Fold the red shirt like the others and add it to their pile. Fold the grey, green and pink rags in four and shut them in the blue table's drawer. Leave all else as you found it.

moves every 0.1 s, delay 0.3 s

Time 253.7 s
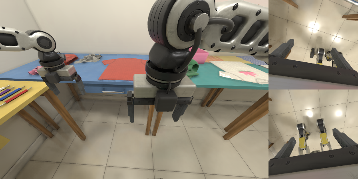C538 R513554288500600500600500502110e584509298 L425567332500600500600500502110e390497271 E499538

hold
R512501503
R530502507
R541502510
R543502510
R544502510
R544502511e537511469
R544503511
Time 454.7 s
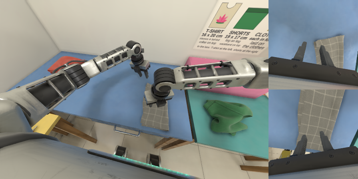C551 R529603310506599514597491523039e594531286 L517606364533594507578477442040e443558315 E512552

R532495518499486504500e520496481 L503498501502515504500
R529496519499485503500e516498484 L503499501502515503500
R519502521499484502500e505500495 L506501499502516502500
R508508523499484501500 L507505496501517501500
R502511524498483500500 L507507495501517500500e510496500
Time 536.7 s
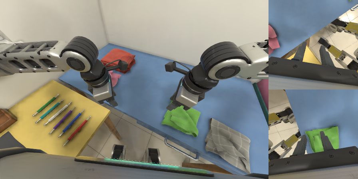C552 R537581297485599508550500586040e614515274 L479581302517598505525500403040e397533299 E505552

hold
R486502515502504502500 L491504511500504502500
R471503530504508504500 L481509521500508503500
R465503536504509505500 L476511525500509503500
R466503535504510505500 L477511525501509503503
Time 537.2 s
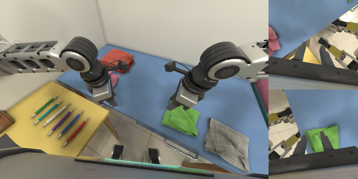C552 R537581297485599509550500586040e614515274 L479581302517598505525500403040e397533299 E505552

R467503535504510505500 L478510525501509504500
R467503536505510505500e472502522 L477510525501509504500
R467503536505509505500e471502520 L477510525501509504500
R467503535505509505500e468503519 L478510525501509504500
R467503535505510505500e470507517 L478510526501509504500
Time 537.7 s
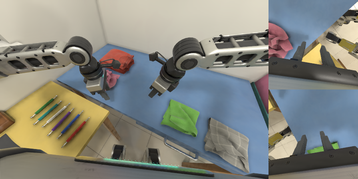C552 R520583315480596518564499577040e600517288 L467587315511599503509502400043e392534293 E505552

R467502536505510505500e467508516 L477510526501509503500
R467503536505510505500 L478510525501509503500
R469502533504509505500 L479510523501508503500
R481501520503505503500 L487506514501505502500
R494500508502502501500
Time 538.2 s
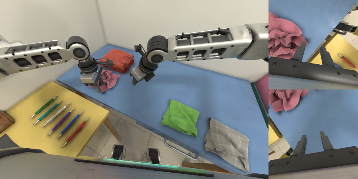C552 R504584332476593529576499565040e583520299 L456592327506600503494503400043e390534291 E505552

hold
hold
R500500500 L500500501
hold
L501504499500502500503
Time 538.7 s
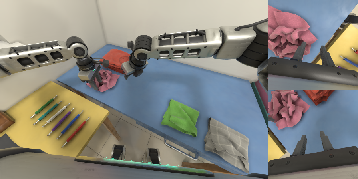C552 R494585343475590536582500557040e575522302 L449595335503600503484504401043e389535291 E505552

L503512496500505500500
L504518493500506500500
L504519493500507500500
L503521495500505500500
L501527498
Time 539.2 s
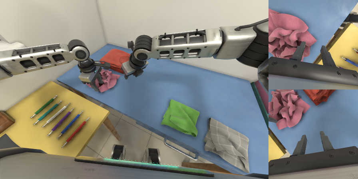C552 R494585343475590536582500557040e575522302 L450597334503600503481504402046e390536291 E505552

L500525500
L500515500500500500500
L500506501500500500492
L500502503
L501502503500500500493e503497504
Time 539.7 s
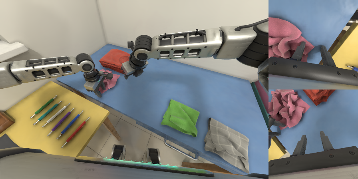C552 R494585343475590536582500557040e575522302 L451610332503600503474504404046e391541291 E505552

L501502504
L501502504499500500493
L501502504
L501502504499500500492
L501503504
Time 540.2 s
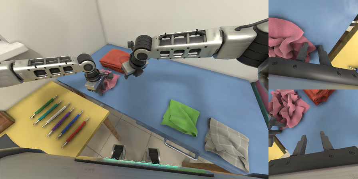C552 R494585343475590536582500557040e575522302 L451611334503600504474504404031e391540292 E505552

L501503504500500500492
L501502506500500500492
L501502505499500500495
hold
L499503500500500500500
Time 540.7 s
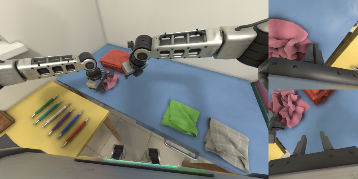C552 R494585343475590536582500557040e575522302 L452610337503600503474504404005e393540294 E505552

hold
hold
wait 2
R493503508500502500500 L498495497499496500500
R487506516500504500500 L497487495499492500500
R484507519500504500500 L497481495500491499500
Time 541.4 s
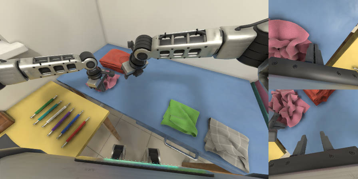C552 R494585343475590536582500557040e575522302 L452610338503600503473504404002e394541294 E505552

R484507519501504501497 L498480495500491499500
R484506519501505501497 L498480494500491499500
R484507519501505501500 L498482494500490499500
R485510522501504501500e474506502 L497485495500488499500
R485513525501503501500 L497489495500485499500
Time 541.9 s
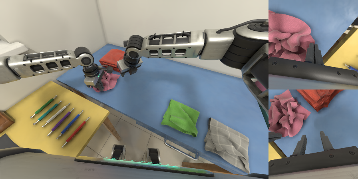C552 R487588351477590538585500552039e566525304 L451603335503600503486504401002e391538292 E505552

R485514526500503502500 L496491495500484499500
R485514525500503502500 L496491495501484499500
R485513526501503502500 L497490495501484498500
R486512524501503502500 L496491496501485498500
R492508515 L498495498500491499500
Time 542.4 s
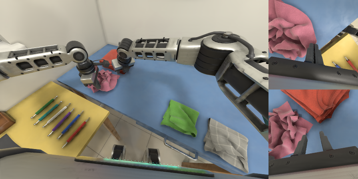C552 R479595364478589540589502545037e551532305 L449597332504600505510504401002e388536289 E505552

hold
hold
hold
hold
R500502500500501500497
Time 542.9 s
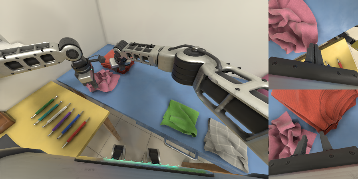C552 R474600373477588541591504542037e538538302 L448593331505600507530505405002e386535287 E505552

R499512495499505500500
R497523490498508499500
R497524492499506499500
R500520497
R501514500
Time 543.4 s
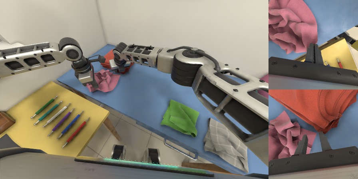C552 R474602372479588542592504539034e538538302 L448593331505600507530505405002e386535287 E505552

R500507500500500500495
R498503499
R497502499500500500492
R497502499
R497502498499500500494 L499500500
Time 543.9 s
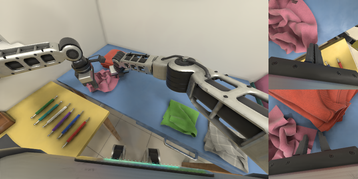C552 R473611370482589542594503534029e535543300 L448593331505600507530505405002e386535287 E505552

R496502498
R496502498500500500492 L500500500
R494502498500500500492
R495502498500500500495
R496502497
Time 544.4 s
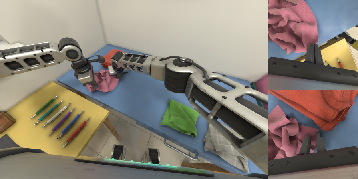C552 R471611370482589542594504533016e533544300 L448593331505600507530505405002e386535287 E505552

R498500498
R501491497499502501500
R504480495499505502500e516484509
R507474495499506502500e517479510
R506476495499505502500
